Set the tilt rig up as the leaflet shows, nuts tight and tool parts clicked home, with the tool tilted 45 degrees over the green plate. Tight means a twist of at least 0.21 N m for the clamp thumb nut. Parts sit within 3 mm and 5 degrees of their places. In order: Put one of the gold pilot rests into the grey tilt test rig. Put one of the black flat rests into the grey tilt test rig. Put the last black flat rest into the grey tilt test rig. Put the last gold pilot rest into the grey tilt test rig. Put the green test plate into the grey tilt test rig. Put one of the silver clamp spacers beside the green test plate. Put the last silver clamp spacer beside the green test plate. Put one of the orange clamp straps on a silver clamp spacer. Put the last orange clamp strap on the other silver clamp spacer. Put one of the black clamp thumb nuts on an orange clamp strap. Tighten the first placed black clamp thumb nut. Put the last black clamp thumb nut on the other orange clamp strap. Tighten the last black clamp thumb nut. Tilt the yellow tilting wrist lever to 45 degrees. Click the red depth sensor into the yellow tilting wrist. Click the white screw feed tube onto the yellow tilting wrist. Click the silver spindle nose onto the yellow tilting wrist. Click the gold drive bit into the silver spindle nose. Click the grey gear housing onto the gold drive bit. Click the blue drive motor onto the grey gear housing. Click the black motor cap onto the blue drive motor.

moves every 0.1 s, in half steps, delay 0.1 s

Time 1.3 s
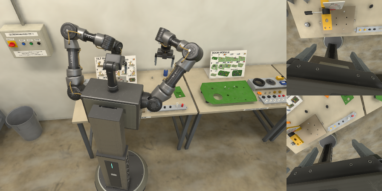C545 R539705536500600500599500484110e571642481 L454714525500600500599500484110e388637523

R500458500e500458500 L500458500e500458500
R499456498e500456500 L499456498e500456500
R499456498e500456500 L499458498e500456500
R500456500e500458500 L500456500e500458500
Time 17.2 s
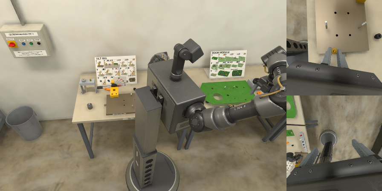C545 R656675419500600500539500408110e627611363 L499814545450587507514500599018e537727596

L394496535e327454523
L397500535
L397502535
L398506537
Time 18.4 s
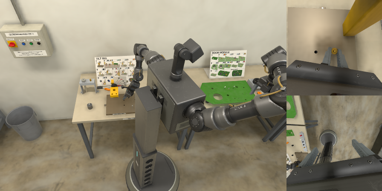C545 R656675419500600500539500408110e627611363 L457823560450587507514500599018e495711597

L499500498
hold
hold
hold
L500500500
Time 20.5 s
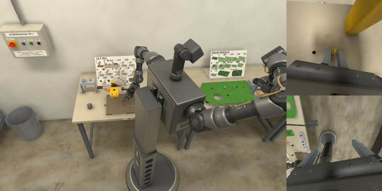C545 R656675419500600500539500408110e627611363 L457828560450587507514500599018e496716596

hold
L500500500500500500514
L499500498500500500511
hold
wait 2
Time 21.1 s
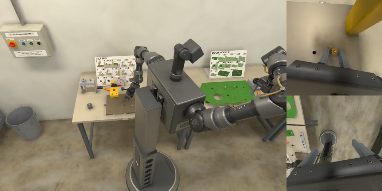C545 R656675419500600500539500408110e627611363 L457828560450587507514500599029e496716596

L501490502
L501474502
L510458500
L526448494500498500500
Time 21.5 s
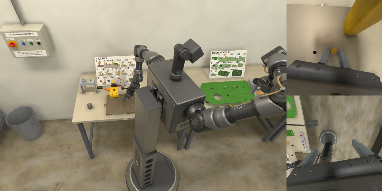C545 R656675419500600500539500408110e627611363 L458823560451587507514500599029e494712597

L555452488500496500500
L587464483500496500507
L607476482500494500500
L613484483500494500500
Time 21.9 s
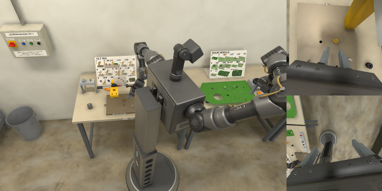C545 R656675419500600500539500408110e627611363 L473815557451587505511500599034e498710599

L614488481501492502500
L616490480501492502500e598552503
L614492481501492502500e604544500
L614494481501492502500e612532498
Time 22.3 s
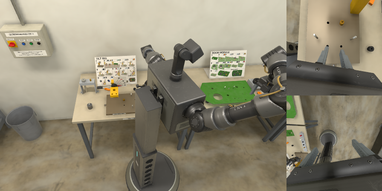C545 R656675419500600500539500408110e627611363 L497813553451587503505500600036e515718600

L614494479500492503500e627518497
L614496479500492503500e631504493
L616498480500492500500e626494487
L614498481500492500500e611492481
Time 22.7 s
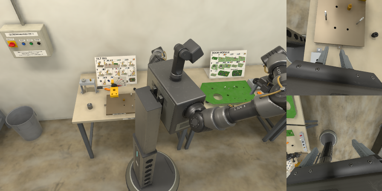C545 R656675419500600500539500408110e627611363 L520812549450587499499500600036e541720598

L611500481500492500500e597490480
L612502478500492500500e599486473
L613504480500492500500e596486468
L613506480500492500500e583492466
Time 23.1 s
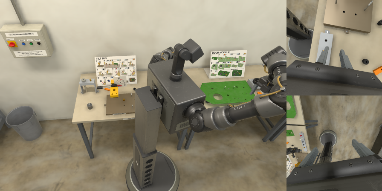C545 R656675419500600500539500408110e627611363 L544812545450587497493500600036e561717593

L608510481500494500500
L601514482500494500500
L581522485
L558530489500496500500
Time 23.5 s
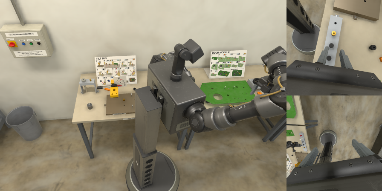C545 R656675419500600500539500408110e627611363 L563814541450586495489500599036e572718587

L532530495
L513524497
L503516500
L498508501
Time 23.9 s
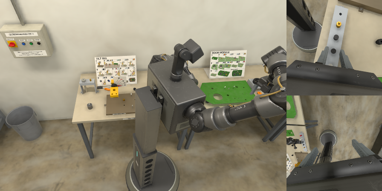C545 R656675419500600500539500408110e627611363 L569820540450586494488500599036e578721582

hold
hold
hold
L500508500
L500516500
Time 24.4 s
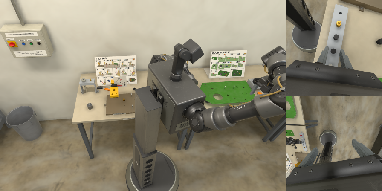C545 R656675419500600500539500408110e627611363 L569821540450586494488500599036e577721582

L499526498
L500532500
L500528500
L500518500
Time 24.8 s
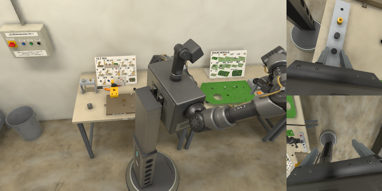C545 R656675419500600500539500408110e627611363 L569827540450586494488500599036e578725580

L500510500
hold
hold
L500500500499500498474
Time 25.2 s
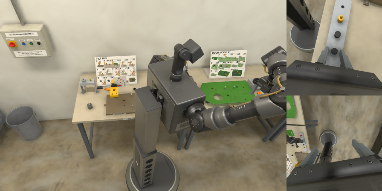C545 R656675419500600500539500408110e627611363 L569828540450586494488500599036e578726579

hold
hold
hold
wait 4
L500484500
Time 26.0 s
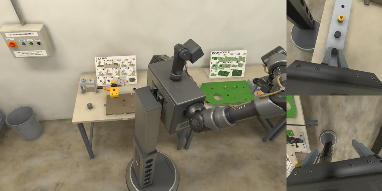C545 R656675419500600500539500408110e627611363 L569828540451587494488500599018e577726579

L497466500
L480454501
L457452501
L429460501e462478536
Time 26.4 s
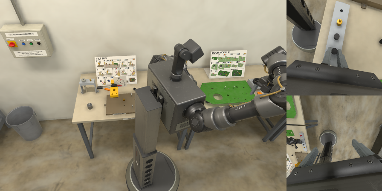C545 R656675419500600500539500408110e627611363 L566821540451587494488500599018e574722584

L407472504
L390480505
L389486503
L389488503
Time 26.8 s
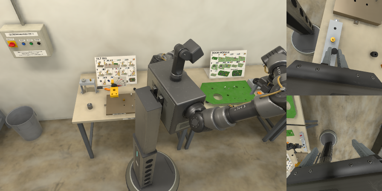C545 R656675419500600500539500408110e627611363 L550816541451587494488500599018e565720590

L389492503
L390492505
L390494502e426502520
L392496503e422502515
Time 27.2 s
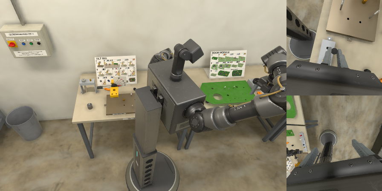C545 R656675419500600500539500408110e627611363 L526814542451587494488500599018e549721596

L389498503e398506514
L390498502e385504509
L389500503e379494506
L390502505e386484500
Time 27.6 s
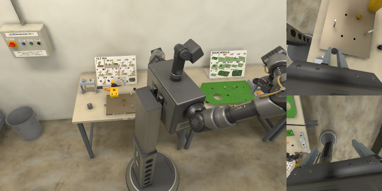C545 R656675419500600500539500408110e627611363 L501814543450587494488500599018e523722599

L389504503e395472501
L390506502
L392508503
L397512504
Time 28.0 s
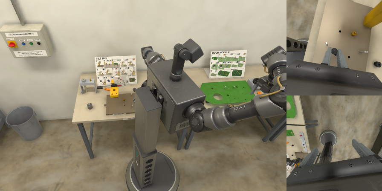C545 R656675419500600500539500408110e627611363 L478815543450586494488500599018e504716599

L409516505
L430524503
L454528501
L479526499
